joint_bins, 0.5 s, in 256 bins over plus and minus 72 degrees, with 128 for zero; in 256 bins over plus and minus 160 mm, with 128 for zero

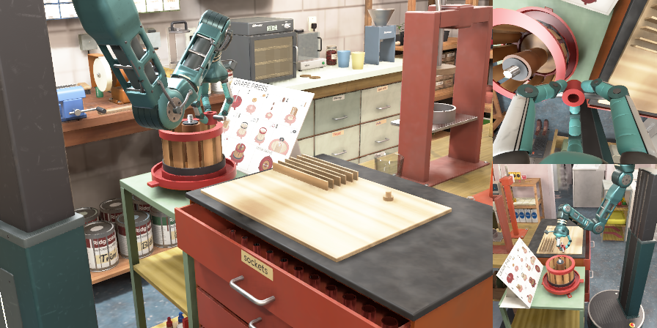R joints -7 21 111 31 -104 143, 484 103 146, -1 -1 -100, -51 -86 1, 29, tips 0 -23 152, 18 10 151, -21 12 152. Torso joints 834. Base. Camera -541 -871 481, 73 61 -32, 63 -77 -4

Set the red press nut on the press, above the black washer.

110 145 104 133 130 117 24 128 128 128 128 128 128 128 128 128 128 128 128 128
